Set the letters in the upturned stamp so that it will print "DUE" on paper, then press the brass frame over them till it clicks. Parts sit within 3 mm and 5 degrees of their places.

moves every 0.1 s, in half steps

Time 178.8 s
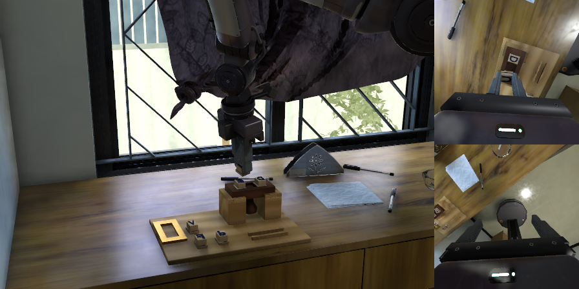C516 R631525501501600500597499476110e687454451 L512589515510597520544514411022e497480436

L531504501504542498500
L518510498503520499500
L509508497
hold
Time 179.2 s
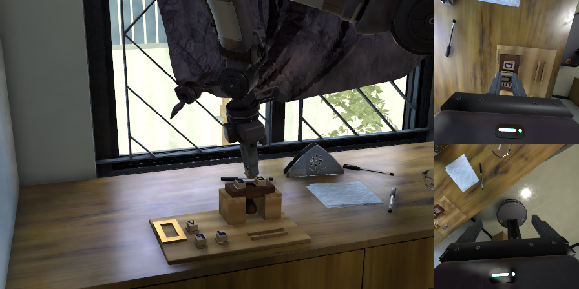C516 R631525501501600500597499476110e687454451 L515590515514597520531515406022e496481438

hold
hold
L501512498
L501524498
L499522497
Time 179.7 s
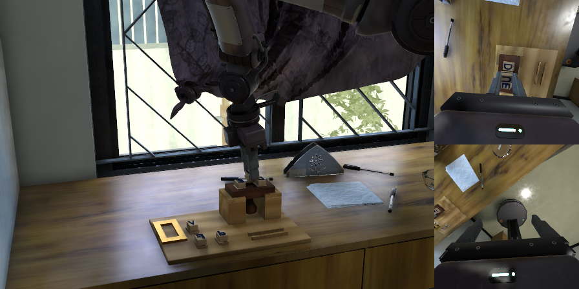C516 R631525501501600500597499476110e687454451 L515593515514597520532515406022e496484439

L498512496
L499504494
L497500493
L500498493
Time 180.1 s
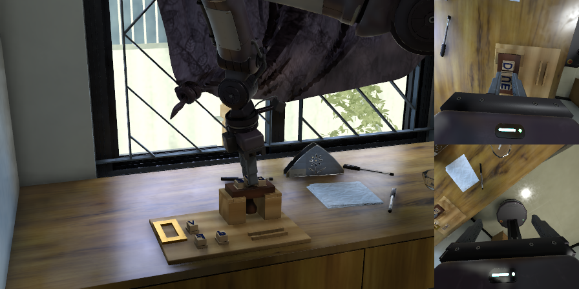C516 R631525501501600500597499476110e687454451 L514596515514597520532515406022e496485439

L503498492497500501500
L502500497487500508500
L504504501480500515500
L502508501476500518500
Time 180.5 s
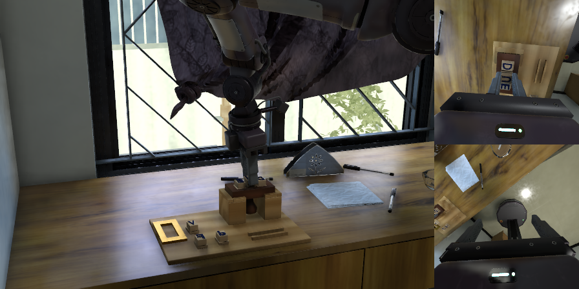C516 R631525501501600500597499476110e687454451 L515596515509599514531510406022e495492442

L501510498474500517500e511654534
L503512495484500509500e517608526
L504506498495502504500e510542514
hold
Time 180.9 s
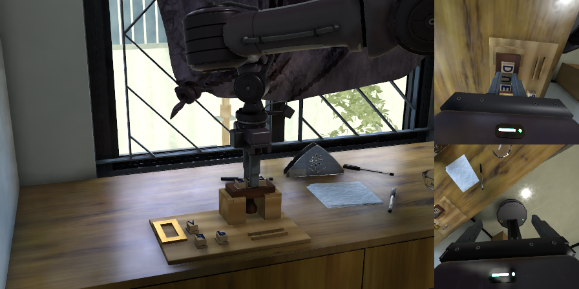C516 R631525501501600500597499476110e687454451 L515598515500600500530500405022e497513446

hold
L501498496500500500540
L502498497500500500540
L502498497500500500540
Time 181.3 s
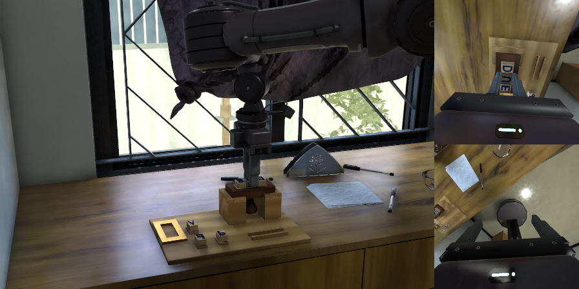C516 R631525501501600500597499476110e687454451 L515598515500600500530500405024e497513446

L502498497500500500540
hold
hold
L496496495502496501500
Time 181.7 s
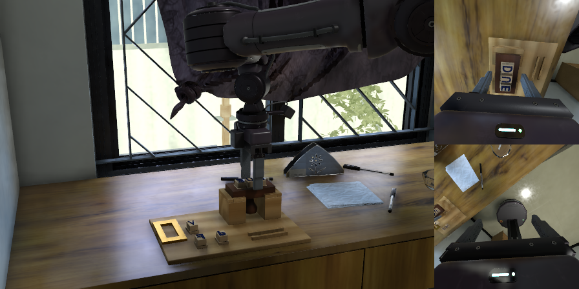C516 R631525501501600500597499476110e687454451 L515598515500600500530500405064e497513446

L479484488502478501500
L458476479500456500500
L432482469500436500500
L413494461500424500500
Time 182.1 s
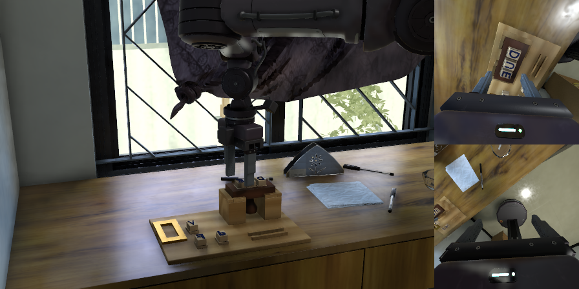C516 R631525501501600500597499476110e687454451 L506595512500600500558500419064e495500443

L407502459500420500500e500438483
L409510460502420501500
L410518461502420501500
L415528462500422500500
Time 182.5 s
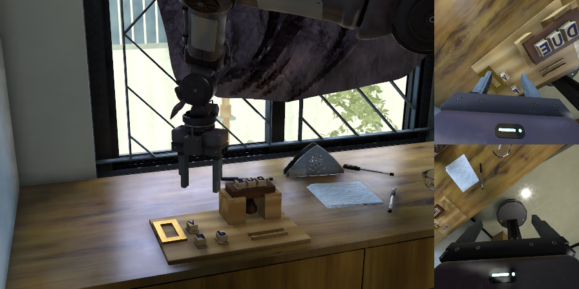C516 R631525501501600500597499476110e687454451 L485597503500600500595500468064e495489440

L424536466500426500500
L437544472502432501500
L460542480502442501500
L483534489500452500500
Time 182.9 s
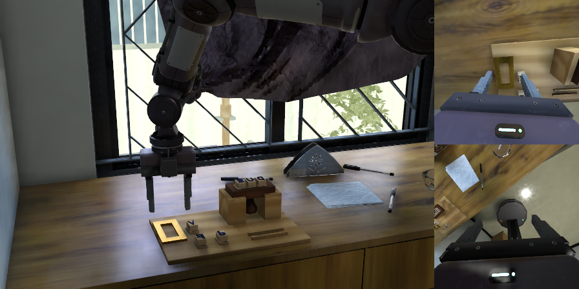C516 R631525501501600500597499476110e687454451 L470607498501600500598500520064e495494440

L496518495499472502500
L501504496
hold
hold
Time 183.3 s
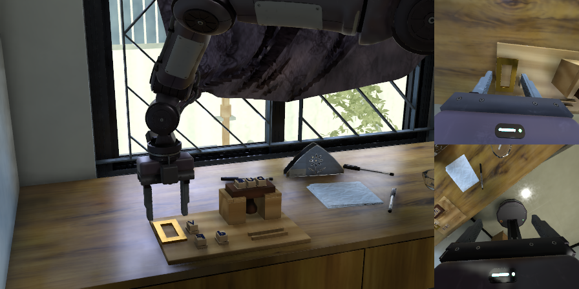C516 R631525501501600500597499476110e687454451 L470609498500600499595500532064e495496441

hold
hold
L502514497502500501500
L502530497
L502532497
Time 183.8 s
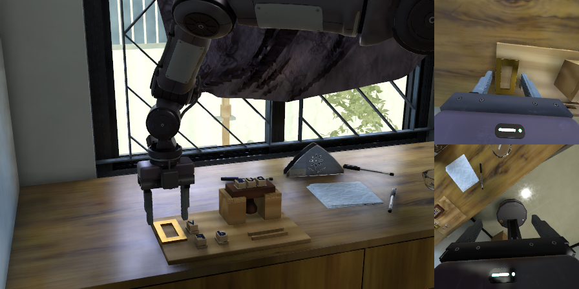C516 R631525501501600500597499476110e687454451 L469613498500600500595500532064e495499441

L502524497
L502512497
hold
hold
hold
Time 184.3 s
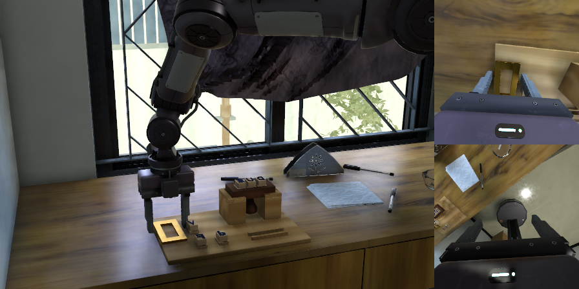C516 R631525501501600500597499476110e687454451 L469617498500600500595500532064e495502442

hold
L502498497500500500460
L502498497500500500460
L502498497501500498460
hold
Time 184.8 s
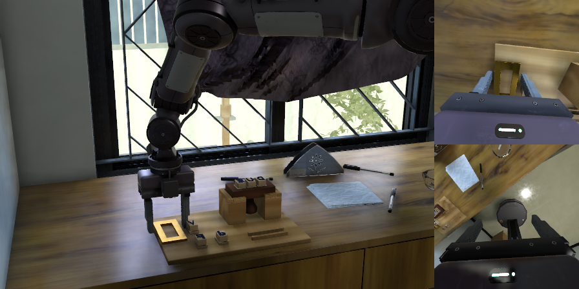C516 R631525501501600500597499476110e687454451 L470617498500600500595500532064e495502442

hold
L502496497502500501460
L502496497502500501490
L502498497500500500490
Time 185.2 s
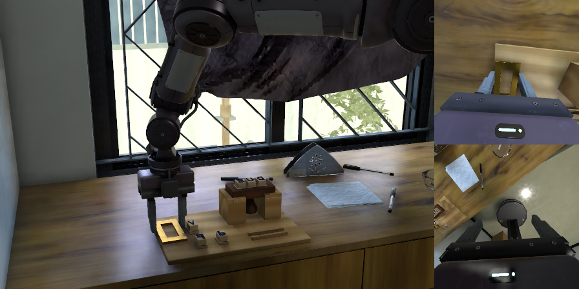C516 R631525501501600500597499476110e687454451 L470617498500600501595500532051e495501442

L504482498500500500490
L510456499
L527434503501486498500
L551422510500460493500
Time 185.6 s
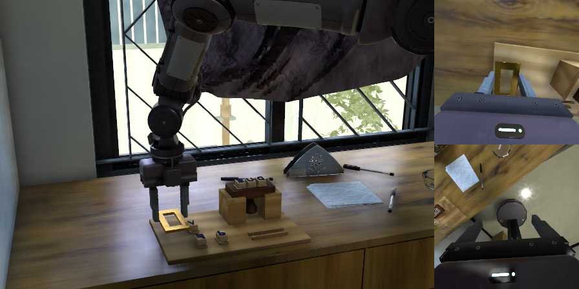C516 R631525501501600500597499476110e687454451 L472609499501600501593499536051e495494440

L570424518502436489500
L581436526504418486500
L586448529507408486500
L590458531509406487500
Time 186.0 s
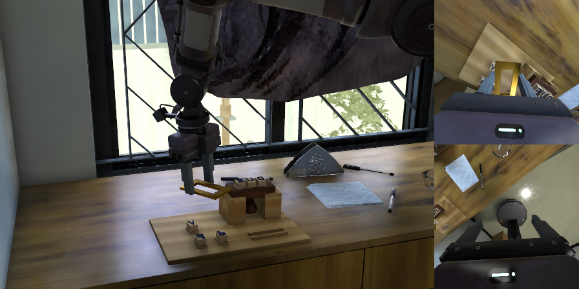C516 R631525501501600500597499476110e687454451 L489595505508599507557490582051e495486435

L590470531511404488500
L585480531514404490500
L570494525513414494500
L547508517512428496500
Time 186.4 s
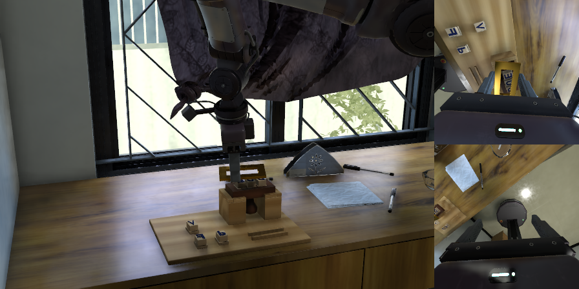C516 R631525501501600500597499476110e687454451 L507590511504598522490479597051e494485431

L525512510508452498500
L511506502504480498500
hold
L501498496500500500500
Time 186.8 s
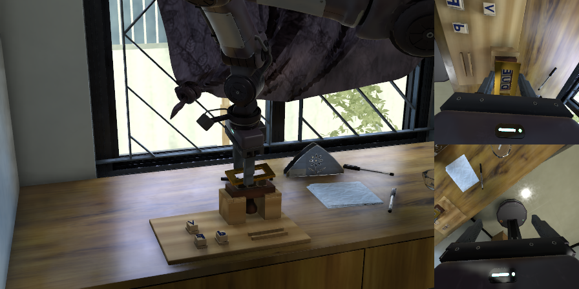C516 R631525501501600500597499476110e687454451 L510593513501597526469476592051e494487432

hold
L502500497
L501506498
L499510497499500502500
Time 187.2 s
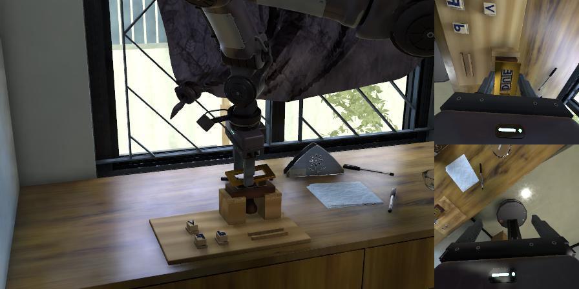C516 R631525501501600500597499476110e687454451 L510593513500597526469476592051e494487432

L499508497
L504502498
L508500498
L507498500499500504500
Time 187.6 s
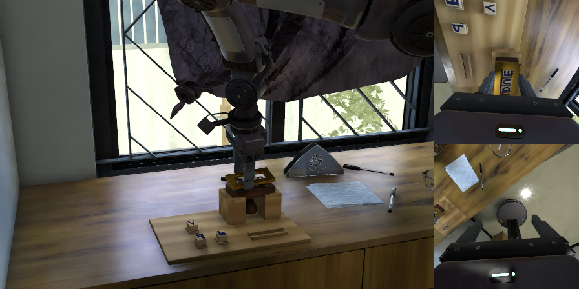C516 R631525501501600500597499476110e687454451 L510595513500597525469476592051e494488433

L503498499497500512500
L500500500496500514500
L499500502
L496500502493500500500
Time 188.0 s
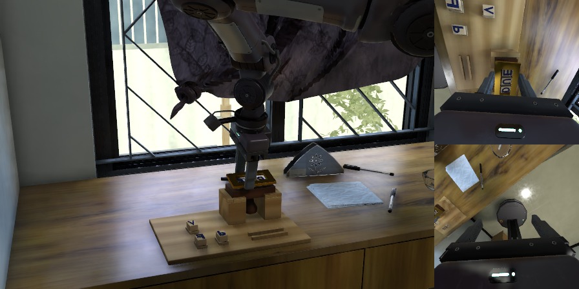C516 R631525501501600500597499476110e687454451 L511595514493597523471476593051e494491436

L498502499480500494500
L502506497472500491500
L502510497472500491500
L503510495478500493500
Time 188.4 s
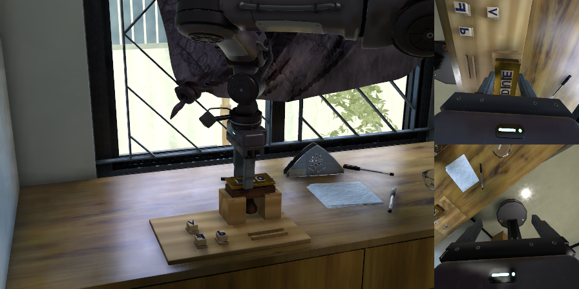C516 R631525501501600500597499476110e687454451 L510597514499600505470495595051e495502443

L503504495489500498500
hold
hold
hold
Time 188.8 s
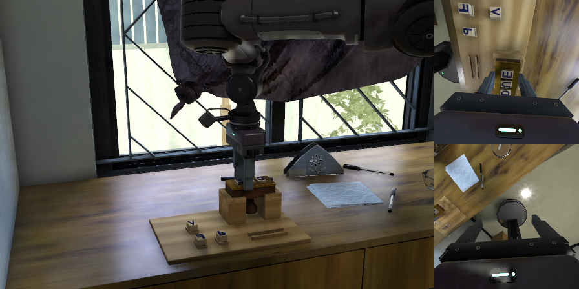C516 R631525501501600500597499476110e687454451 L511598514500600500470500595051e496505445

hold
L499498497500500500510
L501498496500500500507
hold
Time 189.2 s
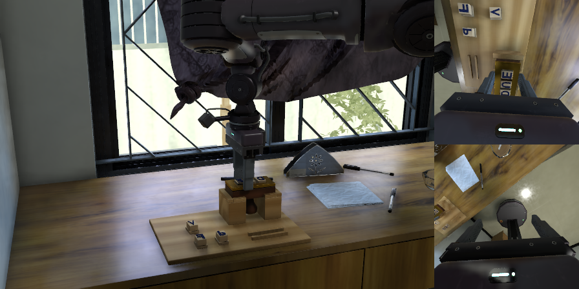C516 R631525501501600500597499476110e687454451 L510598514500600500470500595051e496505445

hold
hold
L501498498
L509494501
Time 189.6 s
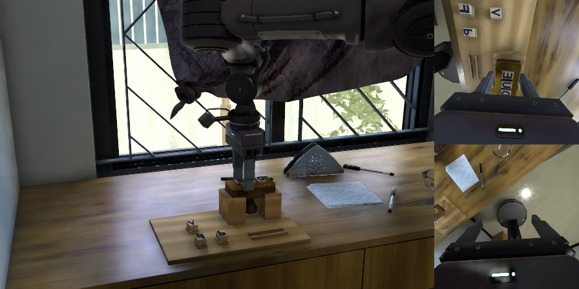C516 R631525501501600500597499476110e687454451 L510598513500600500470500595058e496505445

L523486506
L525486505
L514492500
hold
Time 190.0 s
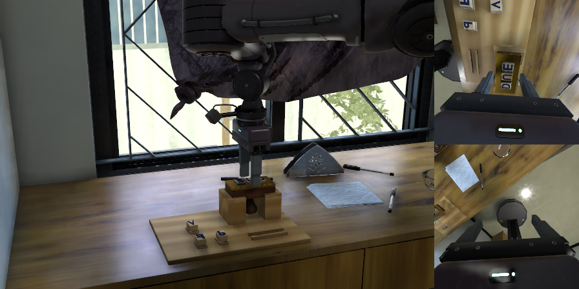C516 R631525501501600500597499476110e687454451 L514596515499600500470500595058e496506446

hold
hold
L501498498500500500464
hold
